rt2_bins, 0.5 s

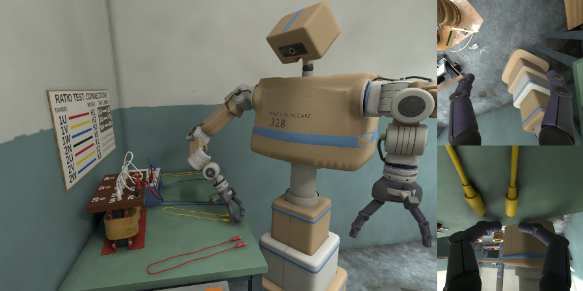R 185 -166 4, -24 49 -83, -90 -44 0, 25, tips 0 -21 130, 0 21 131. L 251 331 182, 0 0 -100, 47 -88 0, 126, tips 0 75 146, 0 -74 147. Base. Camera 880 400 531, -69 -69 -23, -70 71 -3

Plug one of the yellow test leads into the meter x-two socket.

0 140 103 126 128 129 128 204 128 128 128 128 128 128 128 128 128 128 128 128 0 128 128 128 128 128 128 128 128 128
